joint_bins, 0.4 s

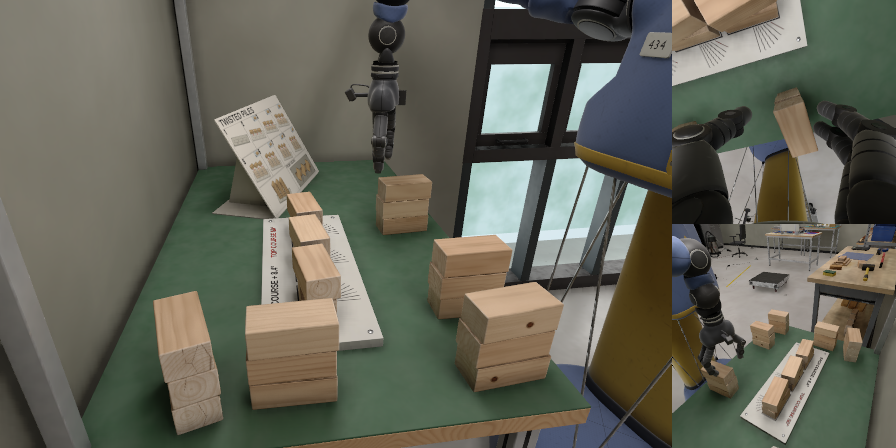R joints 120 60 -123 133 -76 5 -83, 552 -351 199, 0 0 -100, -48 -88 0, 85, tips 0 -55 177, 15 53 178, -15 53 178. Torso joints 644. Base. Camera 961 539 486, -29 -86 -43, -95 32 0

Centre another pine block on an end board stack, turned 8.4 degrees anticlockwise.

133 138 128 149 124 126 85 144 128 128 128 128 128 128 128 128 128 128 128 128 128
